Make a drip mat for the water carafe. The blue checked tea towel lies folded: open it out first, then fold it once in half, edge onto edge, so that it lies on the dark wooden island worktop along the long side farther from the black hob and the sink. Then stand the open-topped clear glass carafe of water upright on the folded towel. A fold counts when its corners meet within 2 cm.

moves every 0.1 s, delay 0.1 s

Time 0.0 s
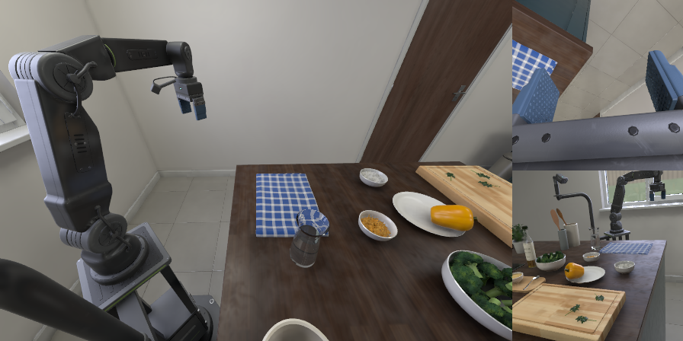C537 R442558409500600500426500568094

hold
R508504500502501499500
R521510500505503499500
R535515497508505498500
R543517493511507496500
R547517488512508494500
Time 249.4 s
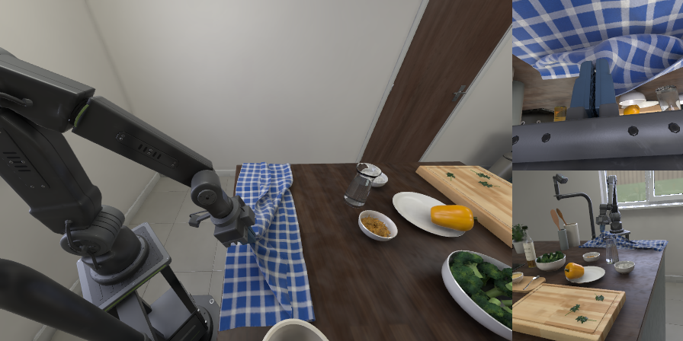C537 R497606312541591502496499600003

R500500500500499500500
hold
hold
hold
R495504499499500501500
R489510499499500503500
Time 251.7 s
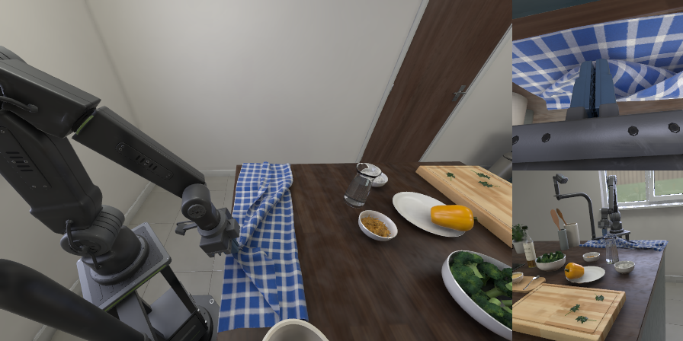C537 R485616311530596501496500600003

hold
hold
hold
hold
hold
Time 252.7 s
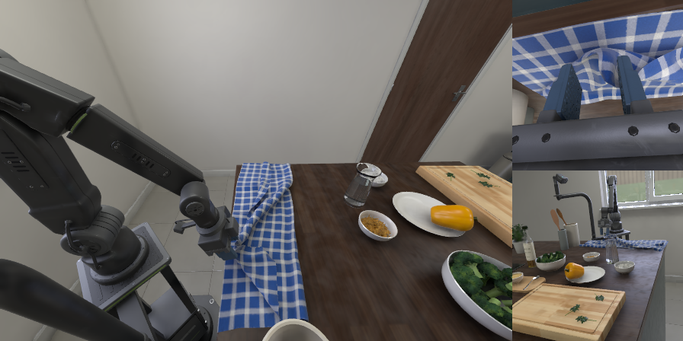C537 R484612311529596501496500600044

R504480500500500508500
R506481500500500510500
R506482500499500510500
R505485500499500509500
R503488500500500507500
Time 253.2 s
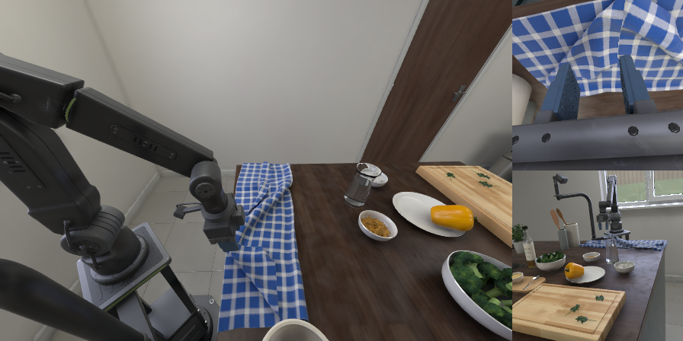C537 R487602311514599500496500600045

R502494500
R501498500
hold
hold
R503503501498489505496
R506505502495478509500
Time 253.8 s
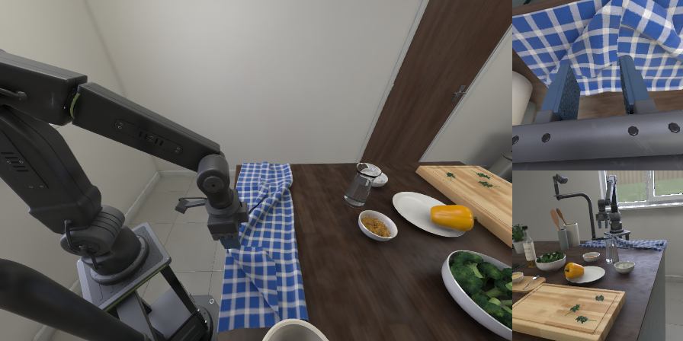C537 R488601311508600500490500600045

R507506503494473511500
R507506503495472512500
R507507503495472512500
R507507502495473512500
R506507502494473511500
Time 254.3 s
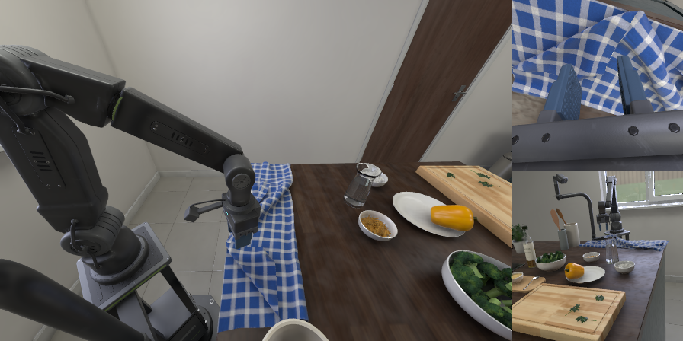C537 R491604312491599491447503585041

R507507502494473510500
R507508502491473508500
R507508502489473506500
R507508502488473505500
R508509502487473504500
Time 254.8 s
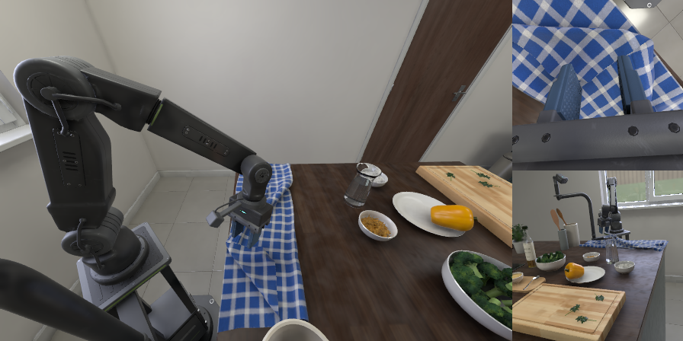C537 R495608313485594469413503549041

R508509502487473504500
R507509503488473504500
R507509503488473504500
R506509503489476504500
R504506502493485503500
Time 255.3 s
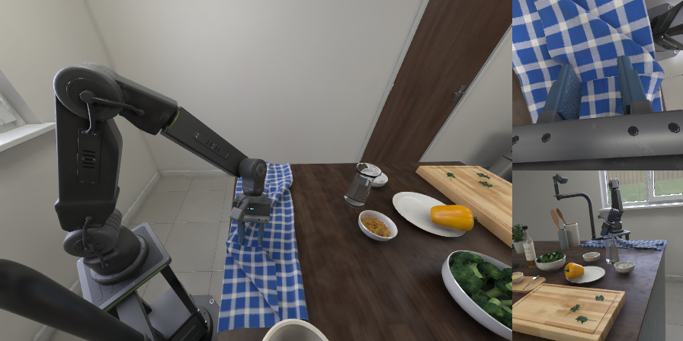C537 R499612315500583444400501501041

hold
hold
hold
R500507497496499499500
R499516495492498499500
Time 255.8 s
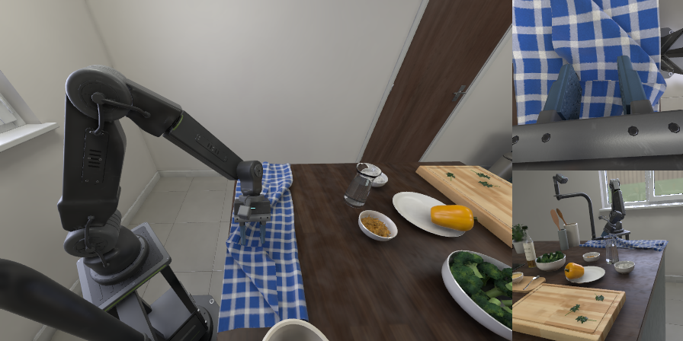C537 R499614315505580440400500492041

R498521495492498499500
R499520497494498499500
R499517498496498500500
R500512499
R500506500500500500500
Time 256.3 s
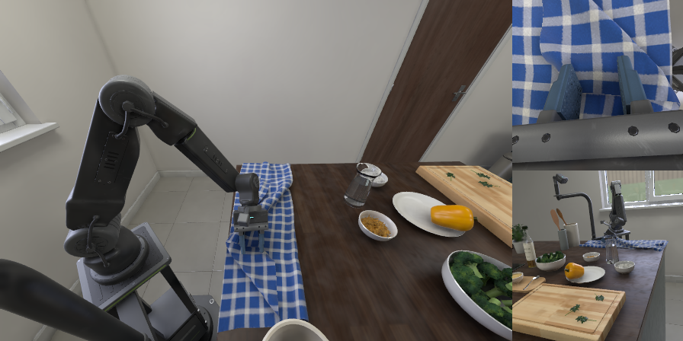C537 R499623313507573432401500489040

hold
hold
R500503500500500500490
R500503500500500500490
R500503500501500500490
hold
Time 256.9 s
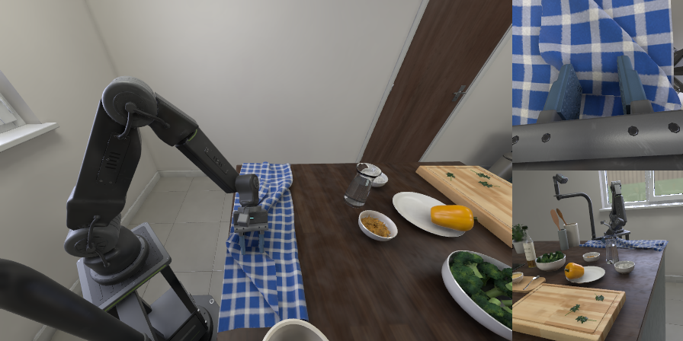C537 R499623313508573432401500489040

hold
R500503499500500500490
R499503499500500500490
R499503499500500501490
R499503499500501501490
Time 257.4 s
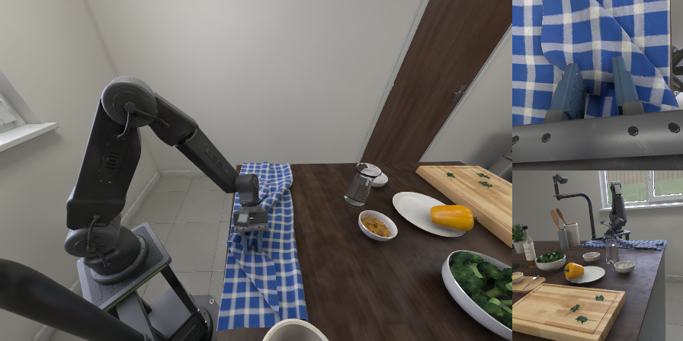C537 R499623313508573432401501489031

hold
R499503499501500500490
R500503499501500500490
R500503499500500500493
R499503500500500501494
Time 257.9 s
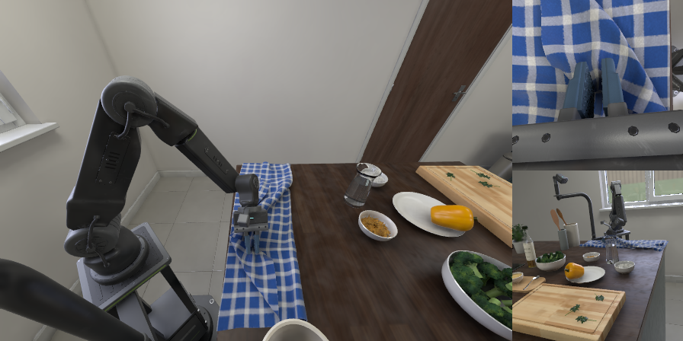C537 R499623313508573432401501489009

hold
R499503499
hold
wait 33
R499501499501501500500
R499494497505503501500
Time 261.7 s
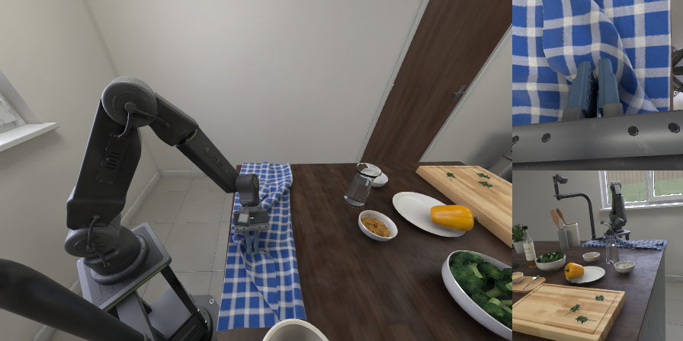C537 R499623313508573432401500489007

R499487496509506501500
R500488497
R500494499503502500500
hold
hold
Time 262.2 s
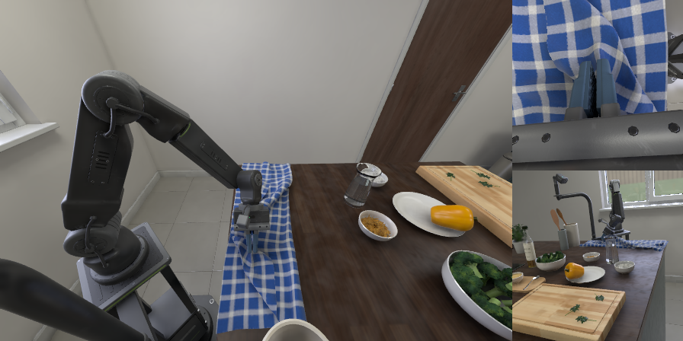C537 R499619312503579439400500495004

hold
R501493497503504500500
R501485495507507500500
R501483495508508500500
R500486495506507500500
R500492497503505500500
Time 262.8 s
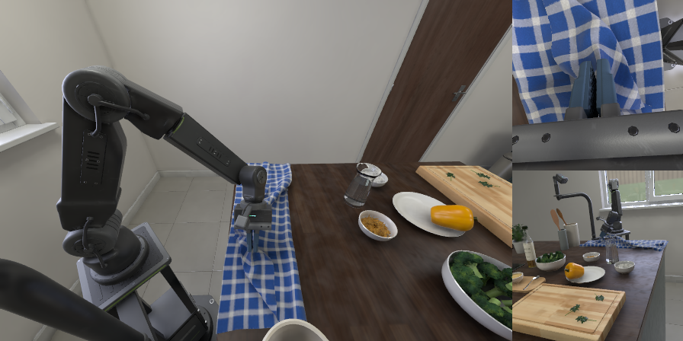C537 R499613310497584446400500505004

R500497499
hold
hold
hold
R500498493503505499500
R500496486507511499500
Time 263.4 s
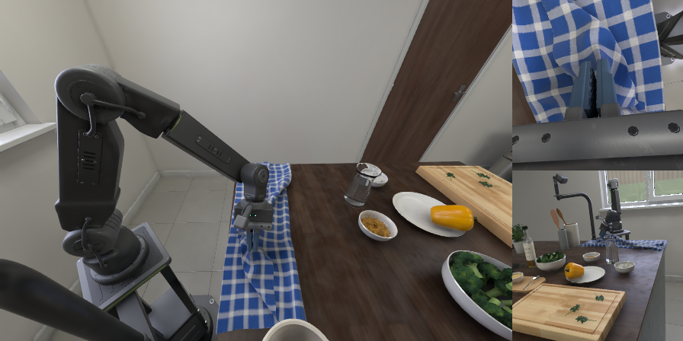C537 R499612309496586448400500509004

R500494482509515498500
R499493482509516498500
R499494484508514498500
R500495487506511499500
R500497493503506499500
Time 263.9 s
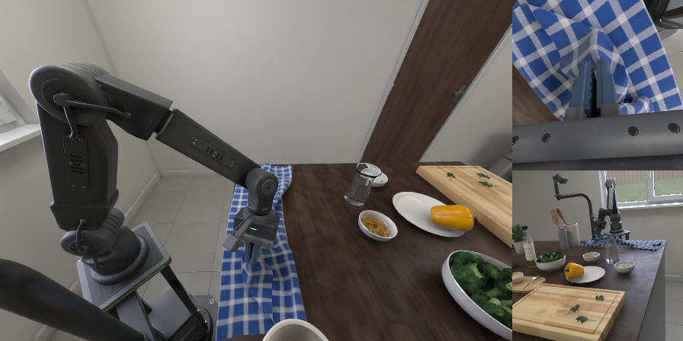C537 R499609300487592464406500534004

R500499497
hold
hold
hold
R505502509498493501500
R511503517495485501500
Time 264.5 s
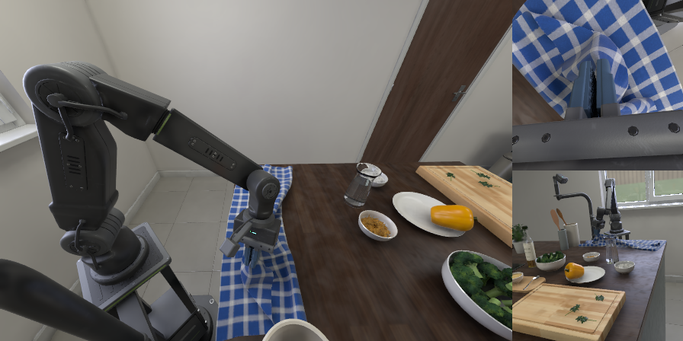C537 R499609300487593465406500534004

R513505521493479502500
R512509522493477502500
R508514522494480501500
R504518521496485500500
R501517516498490500500
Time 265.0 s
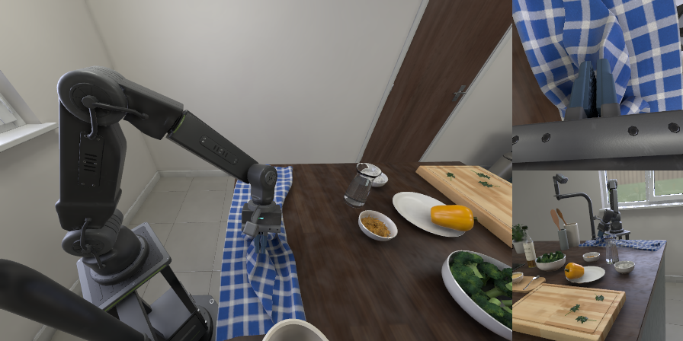C537 R504614311500588452400500500004

R500514510499493500500
R499507505
hold
R500500500
hold
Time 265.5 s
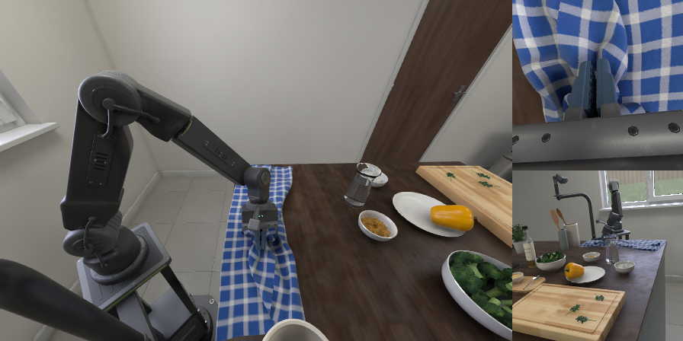C537 R504619315504587451400500491004

hold
R500500500500499500532
hold
hold
hold
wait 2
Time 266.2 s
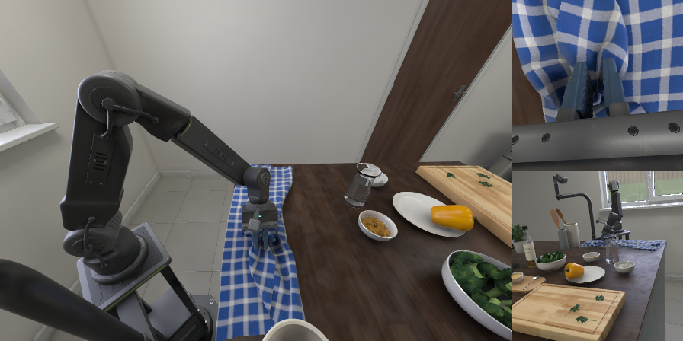C537 R504619315504587451400500490024

hold
hold
R500495500500501500504
R500486500
R500478501504501500500
